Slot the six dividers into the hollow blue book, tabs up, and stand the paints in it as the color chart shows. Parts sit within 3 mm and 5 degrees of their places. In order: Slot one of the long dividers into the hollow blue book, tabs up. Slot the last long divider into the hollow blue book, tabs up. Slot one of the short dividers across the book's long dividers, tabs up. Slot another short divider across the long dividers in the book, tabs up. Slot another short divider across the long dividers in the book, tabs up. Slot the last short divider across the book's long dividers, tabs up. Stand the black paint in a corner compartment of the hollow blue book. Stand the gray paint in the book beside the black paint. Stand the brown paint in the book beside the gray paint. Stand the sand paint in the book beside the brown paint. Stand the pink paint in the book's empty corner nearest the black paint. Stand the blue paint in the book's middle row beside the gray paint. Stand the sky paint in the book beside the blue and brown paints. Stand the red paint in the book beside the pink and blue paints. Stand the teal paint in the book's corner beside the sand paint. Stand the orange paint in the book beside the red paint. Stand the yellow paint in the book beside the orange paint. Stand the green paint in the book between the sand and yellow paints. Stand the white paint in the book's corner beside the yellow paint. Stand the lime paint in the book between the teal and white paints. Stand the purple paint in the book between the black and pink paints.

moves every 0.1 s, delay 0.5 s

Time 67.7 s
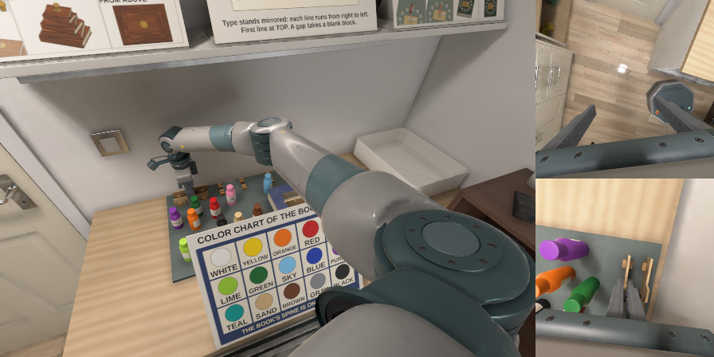C542 R427670406500600500466500594003e503580372 L335594200500600500571500571128e375521124 E455542

R506460500500506500500
R512448499500513500500
R525445498500519500500
R538449496499522500500
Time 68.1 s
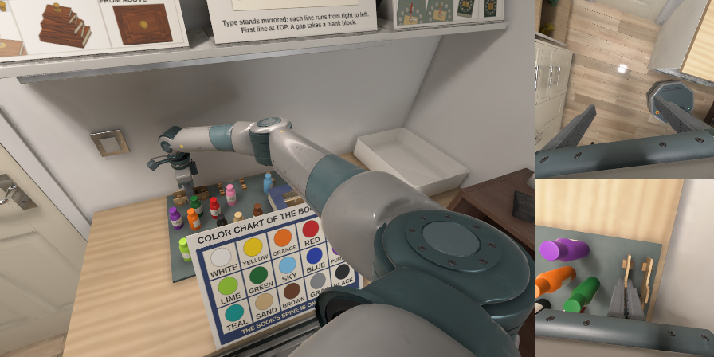C542 R427669406500600500466500594003e503580372 L335594200500600500571500571128e375521124 E455542

R552461495499523500500
R560471494499524500500
R565482493499524500500
R567488493499524499500
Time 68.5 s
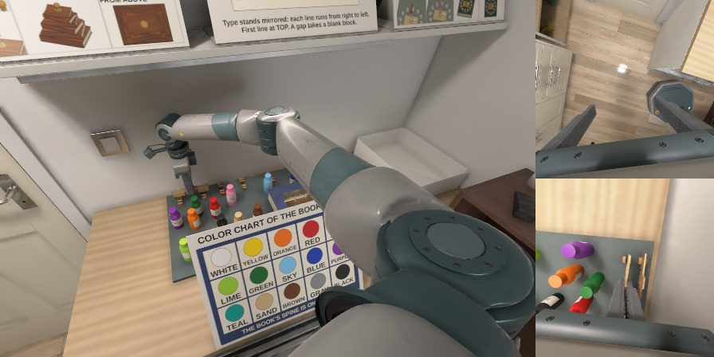C542 R429656406500600501474499597003e507575375 L335594200500600500571500571128e375521124 E455542

R568493493499524499500e561492501
R568496493499524499500
R568497493499524500500
R568497493499523500500
